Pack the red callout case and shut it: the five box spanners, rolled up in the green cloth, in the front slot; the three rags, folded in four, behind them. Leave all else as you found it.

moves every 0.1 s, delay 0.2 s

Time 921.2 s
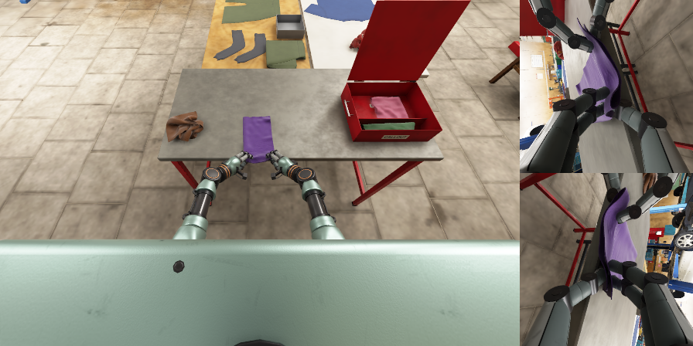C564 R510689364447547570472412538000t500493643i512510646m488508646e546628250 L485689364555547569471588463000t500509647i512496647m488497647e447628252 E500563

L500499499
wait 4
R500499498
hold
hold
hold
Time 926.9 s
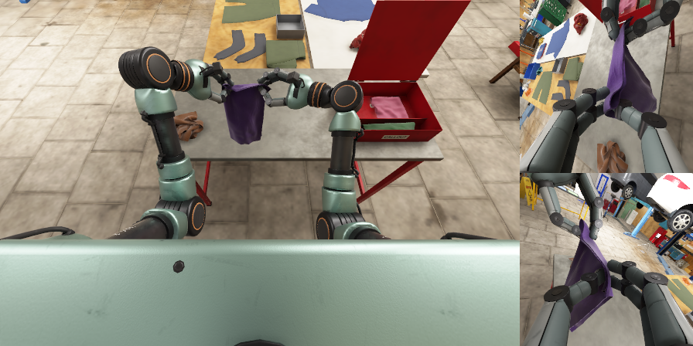C564 R500597368417524549533449580000t500493643i512509646m488508645e547622269 L474596368549563560517561422000t500509647i512496647m488497647e449618278 E500563

hold
hold
hold
hold
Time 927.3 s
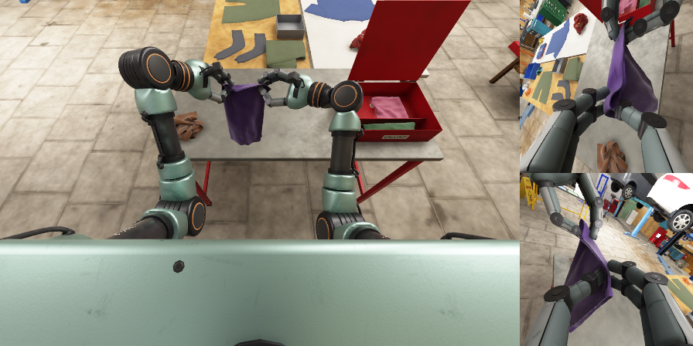C564 R500597368417524549533449580000t500493643i512509646m488508645e547622269 L474596368549563560517561422000t500509647i512496647m488497647e449618278 E500563

hold
B501497500
B504491500
B507484500
B510479500
B513472500
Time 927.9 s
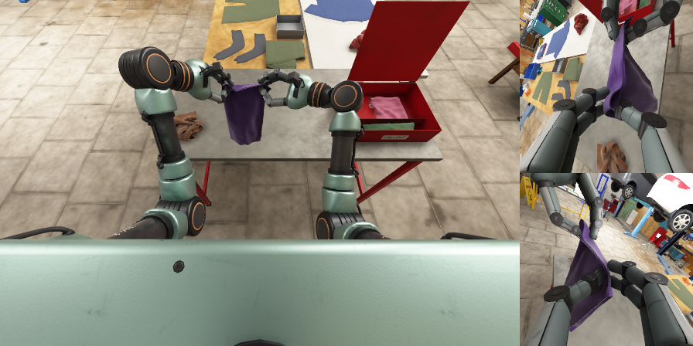C563 R501597368417524550532449580000t500493643i512509646m488508645e549622270 L475596368549563560518561423000t500509647i512496647m488497647e452618279 E500563

B515467500
B517461501
B519457501
B521453500
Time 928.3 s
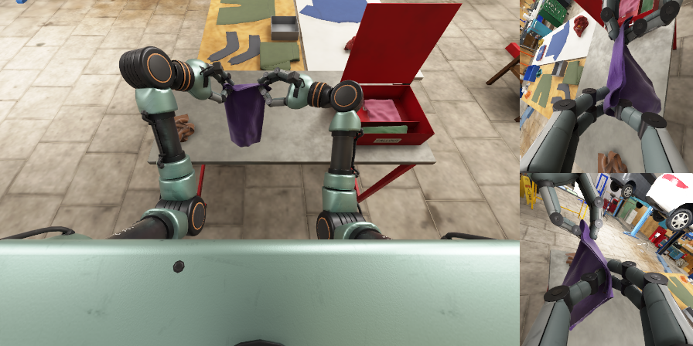C564 R501597368417524549532449580000t500493643i512509646m488508645e550622270 L474596368549563560517561422000t500509647i512496647m488497647e452618279 E500563

B523448500
B526444500
B527441500
B528438500
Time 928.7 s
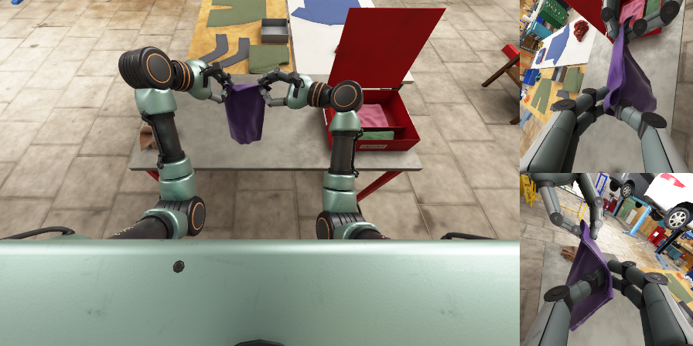C564 R501597368417524550532449580000t500493643i512509646m488508645e551622271 L474596368549563560518561423000t500509647i512496647m488497647e453618280 E500563

B528437501
B529436500
B530435500
B530435500
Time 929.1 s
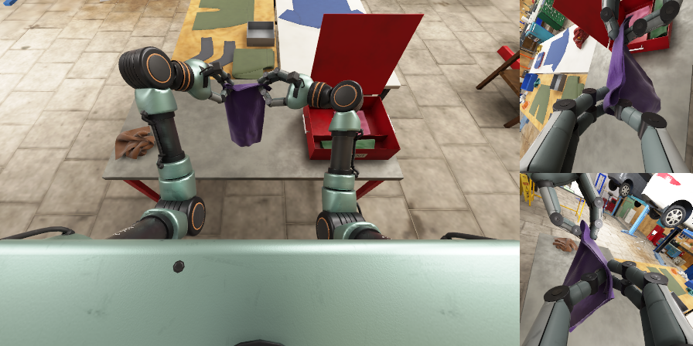C564 R500597368417524549533449580000t500493643i512509646m488508645e550622271 L474596368549563560517561422000t500509647i512496647m488497647e453618280 E500563

B530434501
B529435501
B528437500
B527439500
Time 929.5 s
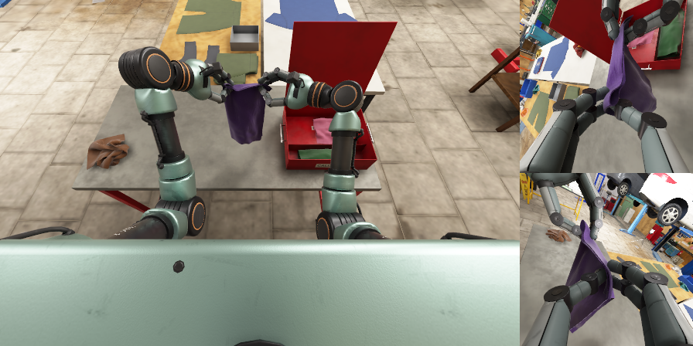C564 R500597368417524549533449580000t500493643i512509646m488508645e551622271 L474596368549563560517561422000t500509647i512496647m488497647e453618280 E500563

B527441500
B525445500
B523449500
B521452501
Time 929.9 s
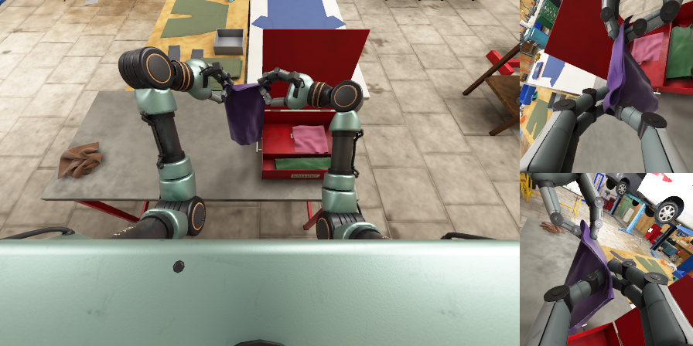C564 R500597367416524549533449580000t500493643i512509646m488508645e549622270 L474596367549563560517561422000t500509647i512496647m488497647e451618279 E500563

B519458501
B517462500
B515467500
B512473500
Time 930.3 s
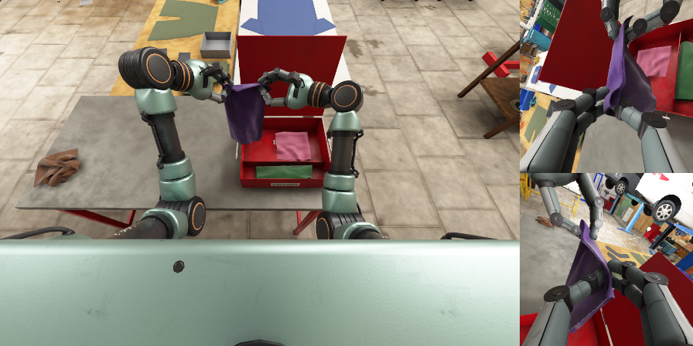C564 R500597367416524549533449580000t500493643i512509646m488508645e548622270 L474596367549563560517561422000t500509647i512496647m488497647e451618279 E500563

B509480500
B507486500
B504491500
hold
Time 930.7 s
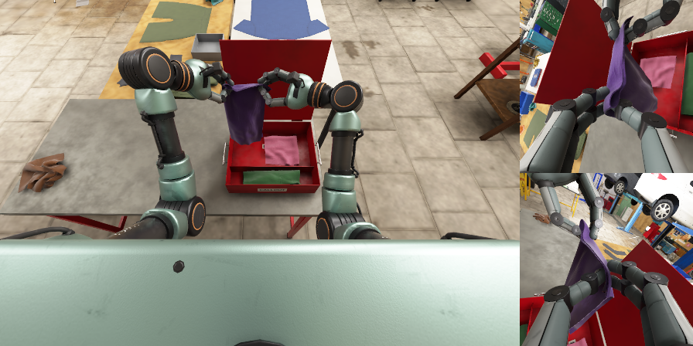C564 R500597367416524549533449580000t500493643i512509646m488508645e546622269 L474596367549563560517561422000t500509647i512496647m488497647e449618278 E500563

hold
hold
hold
hold
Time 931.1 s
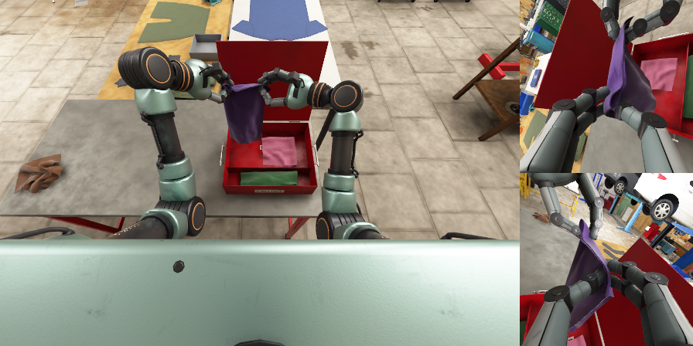C564 R500597367416524549533449580000t500493643i512509646m488508645e547622269 L474596367549563560517561422000t500509647i512496647m488497647e449618278 E500563

hold
hold
hold
hold
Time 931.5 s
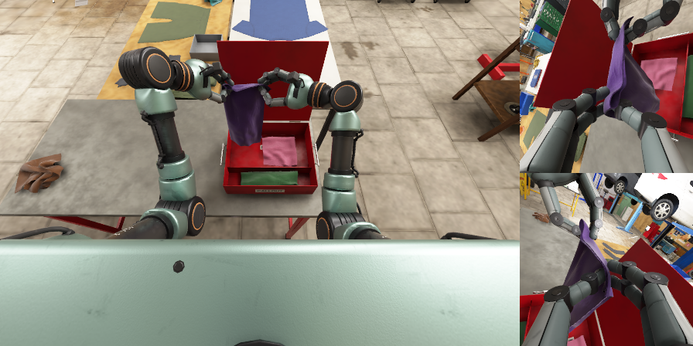C564 R500597368417524549533449580000t500493643i512509646m488508645e547622269 L474596368549563560517561422000t500509647i512496647m488497647e449618278 E500563

hold
hold
R500499499
hold
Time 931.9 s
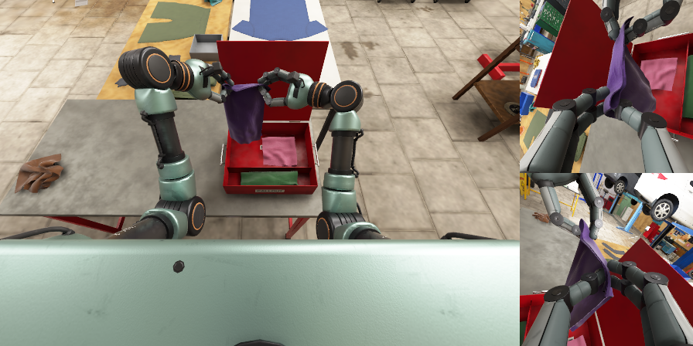C564 R500597368417524549533449580000t500493643i512509646m488508645e547622269 L474596368549563560517561423000t500509647i512496647m488497647e449618278 E500563

hold
hold
hold
hold
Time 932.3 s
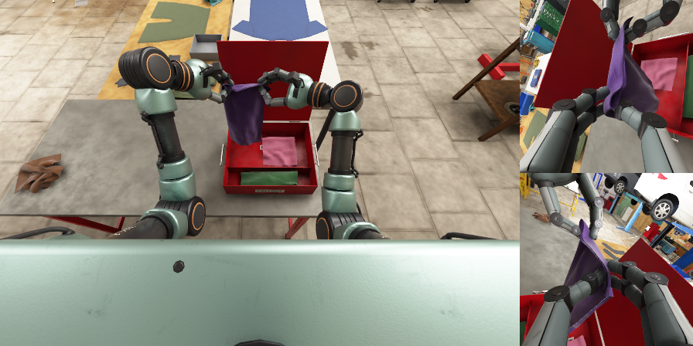C564 R500597368417524549533449580000t500493643i512509646m488508645e547622269 L474596368549563560517561422000t500509647i512496647m488497647e449618278 E500563

hold
hold
hold
hold
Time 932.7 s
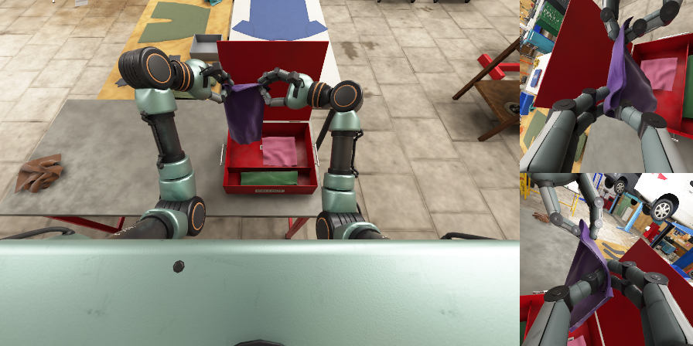C564 R500597368417524549533449580000t500493643i512509646m488508645e547622269 L474596368549563560517561422000t500509647i512496647m488497647e449618278 E500563

R500501496 L500502497
R501504494 L501505494
R501508492500500499500 L501507491499500500500
R501510490499501498500 L501509490499501499500
R501510490 L501511490499501499500
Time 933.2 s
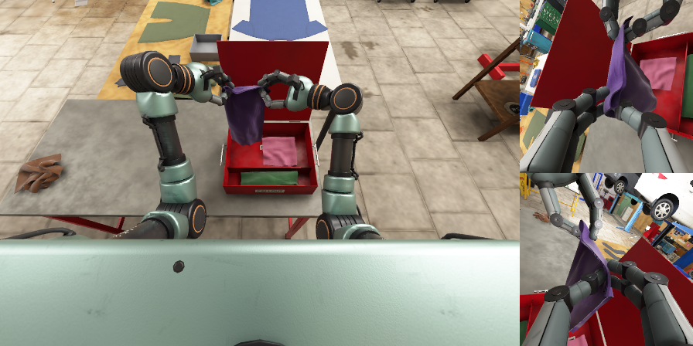C564 R501599366417525549532449580000t500493643i512509646m488508645e547623267 L474599366549563560517560422000t500509647i512496647m488497647e450619276 E500563

R501511490499500499500 L501511491499501499500
R501511491499500499500 L501511492499501499500
R501511492 L501511492499501499500
R501510492500501499500 L501511492499501499500
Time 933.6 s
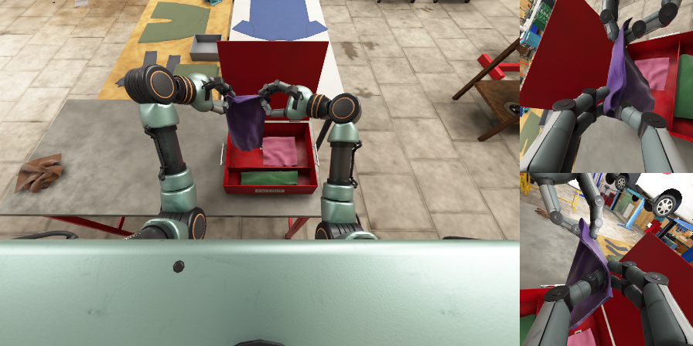C564 R501604362418527550532450580000t500493643i512509646m488508645e546625262 L475604362551563558517559421000t500509647i512496647m488497647e450621271 E500563

R500510493500501498500 L501510493500501499500
R500510493499500498500 L500511493
R500510494 L500510494499501500500
R500509495499500499500 L500509495
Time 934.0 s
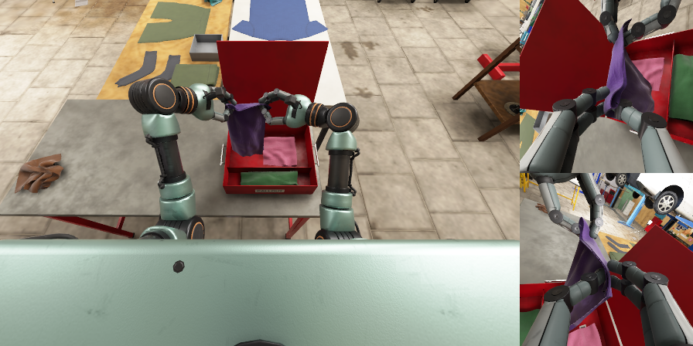C564 R501609360419529550532450581000t500493643i512509646m488508645e545626258 L475609360553563557517558420000t500509647i512496647m488497647e449624266 E500563

R501510495 L500510495499500500500
R500509495499500499500 L500509495
R500508495 L501508495499500500500
R500508495500500499500 L501508495
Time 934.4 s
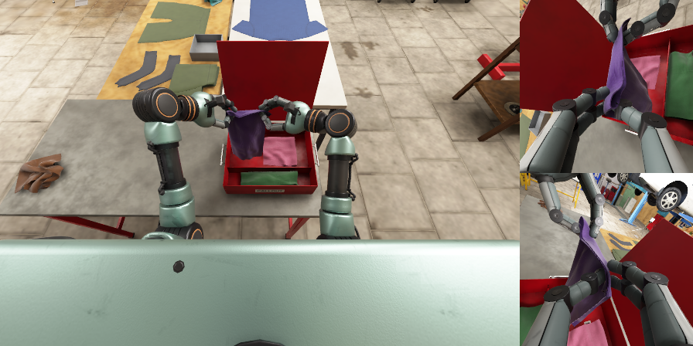C564 R501614358419531550531451581000t500493643i512509646m488508645e545627255 L475613358553564556516557419000t500509647i512496647m488497647e448625262 E500563

R500509496499500499500 L500508496
R500509497499500499500 L500509496499500500500
R500509497 L500510497
R500510498500500499500 L500511498
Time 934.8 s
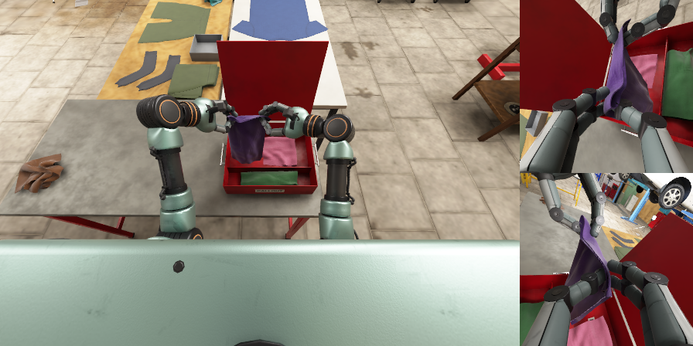C564 R501618357419533549530451582000t500493643i512509646m488508645e545627253 L475618357553565555516556419000t500509647i512496647m488497647e448626260 E500563

R500512499 L500512499500500501500
R500513502500500499500 L500513502501500501500
R500514506501501499500 L500514506502499501500
R500516511502502499500 L500516511503499501500
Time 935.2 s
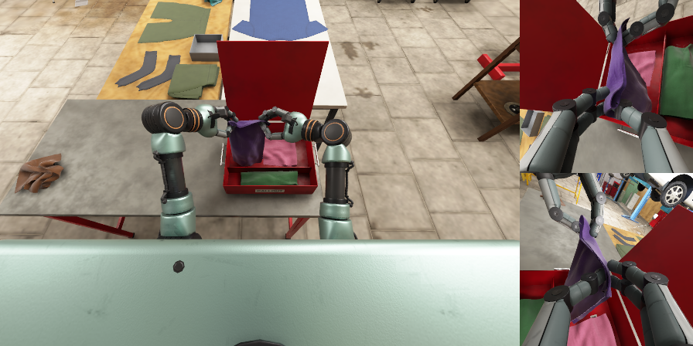C564 R501624357420534549530451582000t500493643i512509646m488508645e545627252 L475623357552565555516556419000t500509647i512496647m488497647e448627257 E500563

R500517515503502499500 L500517515503499502500
R500517518503502498500 L500518518502498502500
R500519520502502498500 L501519520502498502500
R500520522502502499500 L501519522503498502500
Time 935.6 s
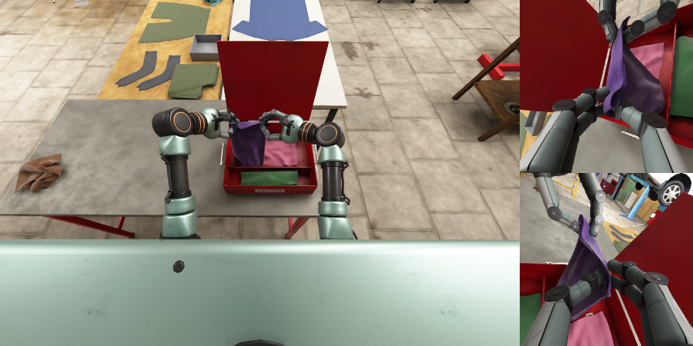C564 R501631364422534552531448579000t500493643i512509646m488508645e546627255 L475631364550564558516559421000t500509647i512496647m488497647e449626257 E500563

R501518521502502499500 L500518521503498502500
R501518520502502499500 L500519520503498502500
R500518519502502499500 L500518519503498502500
R499518517502501499500 L500518517503498502500
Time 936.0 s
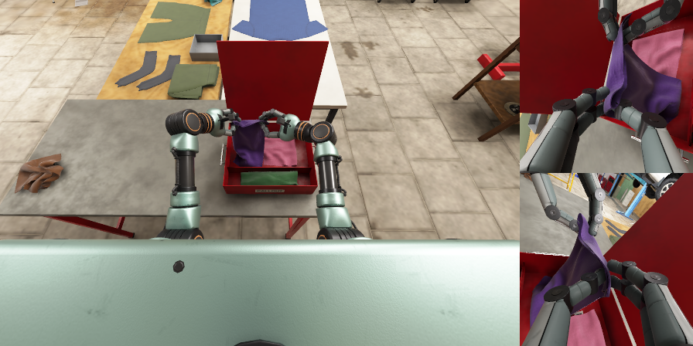C564 R501640373424533555532445577000t500493643i512509646m488508645e547625261 L475640373546563562516563424000t500509647i512496647m488497647e449625261 E500563

R500517516502501499500 L500516516502498502500
R500516516502502499500 L500516515502498502500
R500516516 L500517515502499502500
R500516515501501499500 L500517515502498502500
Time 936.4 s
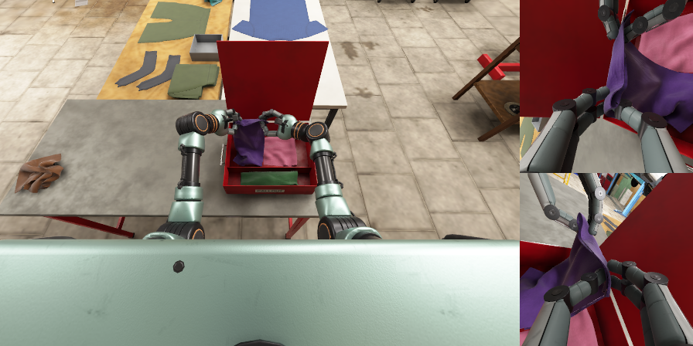C564 R501648381425533558533442575000t500493643i512509646m488508645e548623268 L476648381543563565516565426000t500509647i512496647m488497647e449624264 E500563

R501517515502501499500 L500516515502498502500
R500517515 L501516516
R500516515501501499500 L500516515502499501500
R500514514501502499500 L499514513502499501500
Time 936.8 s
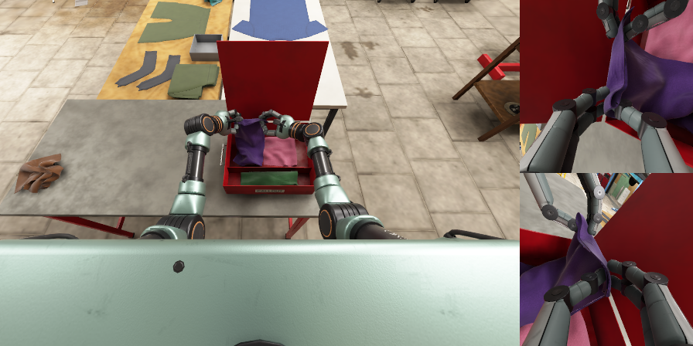C564 R501656388426532559533441573000t500493643i512509646m488508645e549619276 L476655388540562567516567428000t500509647i512496647m488497647e449622269 E500563

R500512511 L500512511501499501500
R500508507501501500500 L500508508501499501500
R501505505 L500506504
L500502501
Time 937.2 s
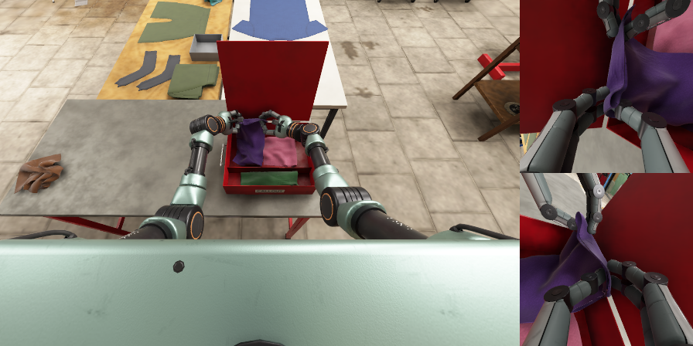C564 R501662394427531561534439572000t500493643i512509646m488508645e549614284 L476661394538561569516569430000t500509647i512496647m488497647e448620273 E500563

R500499499
hold
L500499499
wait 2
R500501498500500499500 L500501498
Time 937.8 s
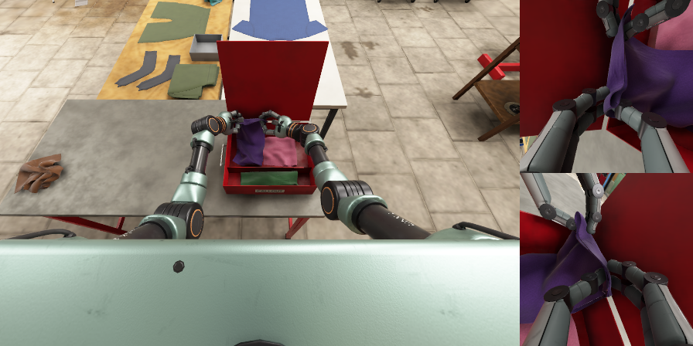C564 R501663395427531561534439572000t500493643i512509646m488508645e549612286 L476662395538561569516569430000t500509647i512496647m488497647e448620275 E500563

R500503497 L500503497499500500500
R500505496498499499500 L500506496498500501500
R500506494 L500507495498500501500
R501507493498499499500 L500507493497500501500
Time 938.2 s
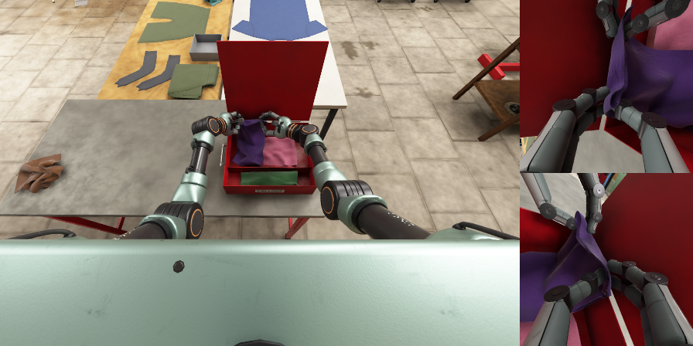C564 R501665394427533560533440573000t500493643i512509646m488508645e549612286 L476664394538562568516568429000t500509647i512496647m488497647e448620275 E500563

R501508492497499499500 L500507492497501501500
R500507491497499499500 L500507492497501501500
R500506490496498499500 L500507491496500501500
R500505488496498499500 L500506489495500501500
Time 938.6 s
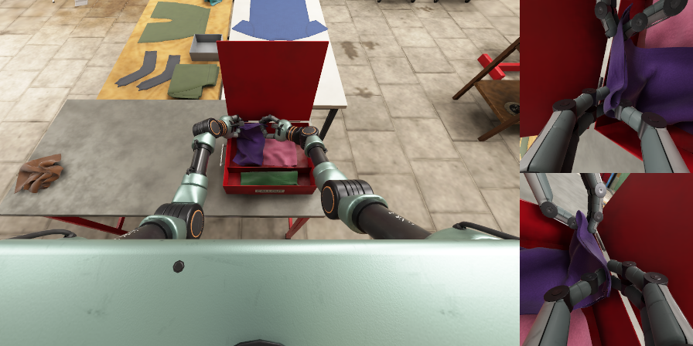C564 R501668392427536558531442575000t500493643i512509646m488508645e550613286 L476668391538566565514565426000t500509647i512496647m488497647e448620274 E500563

R501505487495498499500 L500506487495501501500
R500506485495498499500 L500506486494501501500
R500505485495498498500 L500505485494501501500
R500505484495497498500 L500505485494501501500
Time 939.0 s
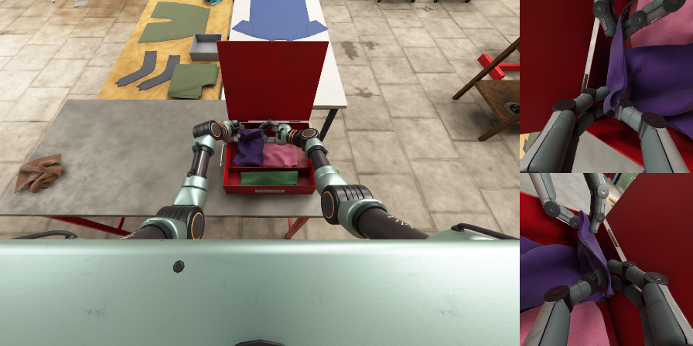C564 R501672387426541553528447580000t500493643i512509646m488508645e550615283 L476671386537571559513560421000t500509647i512496647m488497647e449621272 E500563

R500504485495497499500 L500505485494501501500
R500504485494498499500 L500504485494501501500
R500504484494497499500 L500504485493501501500
R500504484494497499500 L500505485493501500500
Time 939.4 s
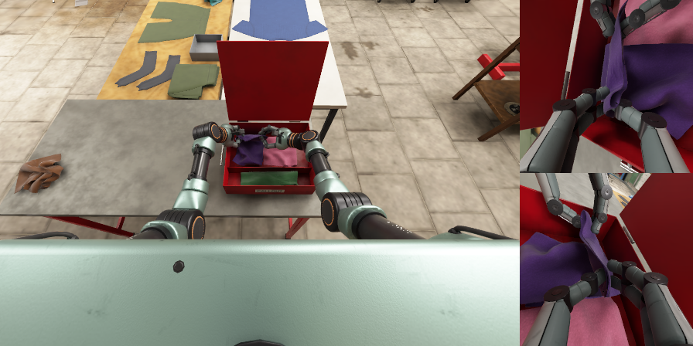C564 R501674380425547547524454585000t500493643i512509646m488508645e550617279 L476674380537577552511552415000t500509647i512496647m488497647e449622270 E500563

R501504485493497499500 L500504485493502501500
R500504486493497499500 L500504485493502501500
R500504486494497499500 L500504486493501501500
R500504486495497499500 L500505487493501501500
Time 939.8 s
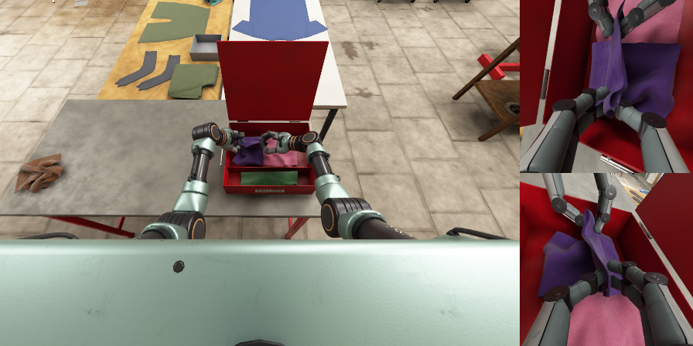C564 R501677374424553538519462591000t500493643i512509646m488508645e550619277 L476676374537582543508543410000t500509647i512496647m488497647e449622269 E500563

R500504488495497499500 L500504488494501500500
R500505488495497500500 L500504489494501500500
R500504489495498500500 L500504489494501500500
R501504490495498500500 L500504491495501500500
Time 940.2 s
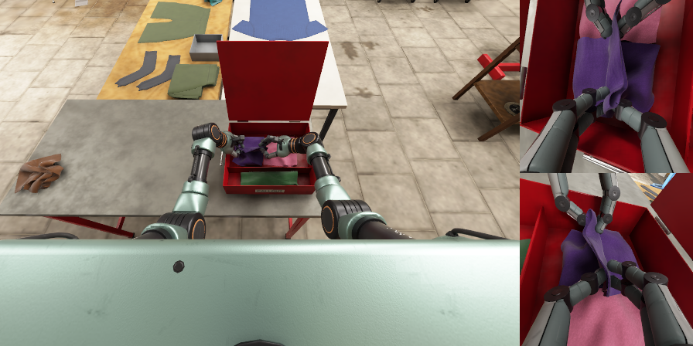C564 R501679369423556531515469594000t500493643i512509646m488508645e550619276 L476679369537586534507534406000t500509647i512496647m488497647e449622269 E500563

R500503492496498500500 L500504492496501500500
R500502494497498499500 L500502494497501500500
R500501496 L500501496497501500500
R500500497499500500500
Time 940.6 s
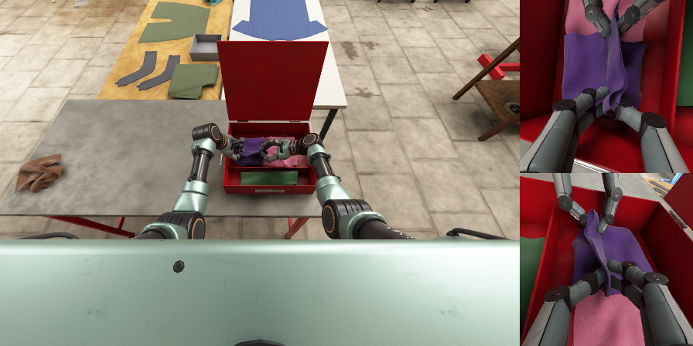C564 R501681365423558525512475596000t500493643i512509646m488508645e551619276 L476681365537588528505528404000t500509647i512496647m488497647e449622269 E500563

R500499498
hold
hold
R500498499 L499498499
R500497499t500504498i500496498m500496498 Lt500489495i500507496m500508496
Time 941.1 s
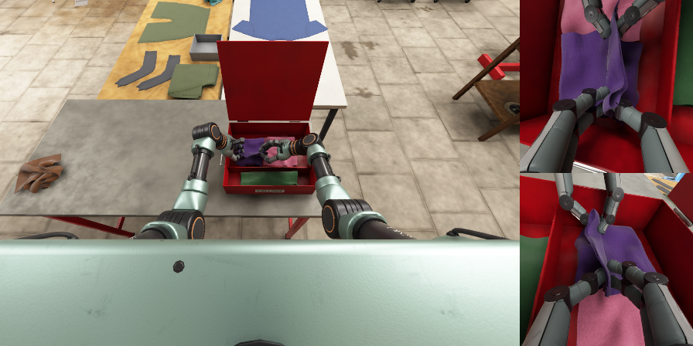C564 R501682365423558524512476596000t500493643i512509646m488508645e551619276 L476681365537589526505527404000t500509647i512496647m488497647e449622270 E500563

R500496499t500498500i500500499m500501500 L500497499t500498497i500498498m500497498
R501496499t500492502i500505501m500506501 L500497499t500499499i500497499m500496499
R501496499t500491502i500506501m500508501 L500497499t500508499i500489499m500488499
Rt500492502i500506501 L500497499t500505500i500493500m500493500
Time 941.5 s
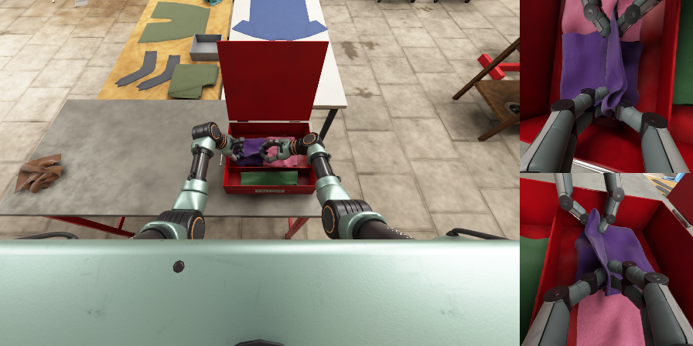C564 R501681365423558524512476596002t500490644i512510646m488509646e551619276 L476680365537589526505527404000t500509645i512494646m488494646e449622270 E500563

R500497500t500494500i500505500m500505500 L500497500t500509500i500490500m500490500
R500497502t500496500i500504500m500504500 L500498502t500504500i500495500m500496500
R500498503t500496500i500504500m500504500 L499498503t500506500i500494500m500494500
R500498502t500496500i500505500m500504500 L499498503i500495500
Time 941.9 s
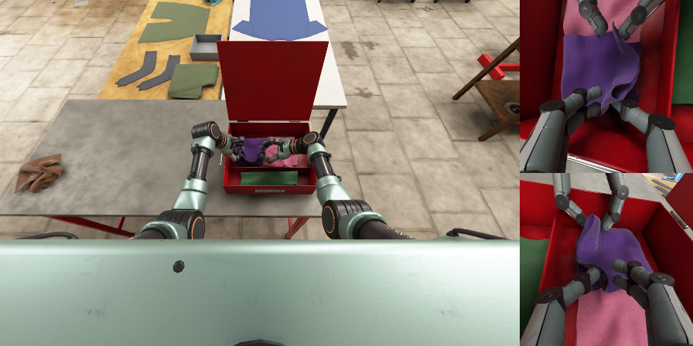C564 R501680366423558524512476596018t500482645i512517646m488517646e551619276 L476680366537589526505527404016t500517645i512484646m488484646e449622271 E500563

R501498502t500496500m500504500 L500498502t500505500i500495500m500495500
R501497502i500503500 L500497501
R501494498 L500495498
R502491493 L500493495
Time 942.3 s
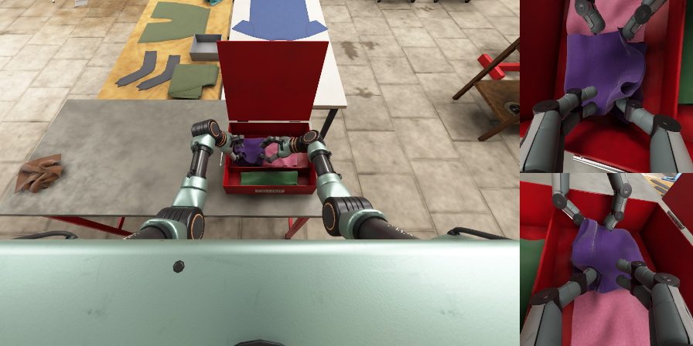C564 R502679367423558524512476596027t500477645i512521647m488521646e551618278 L475679367537589526505527404026t500522645i512479646m488479646e449621272 E500563

R504487490 L500490491
R507483489 L500486490
R508482490 L500485491500500499500
R509482491 L500485492499501498500
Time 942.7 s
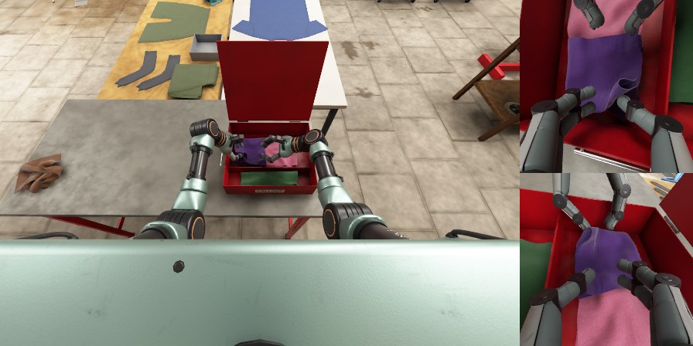C564 R504674364423558524512476596028t500477645i512522647m488522646e552621272 L475675364537589526505527404027t500523645i512478646m488479646e449622269 E500563

R510482493 L499484493500501498500
R512483494 L499484494500500498500
R514484494 L499484494500500498500
R515483494 L500483494
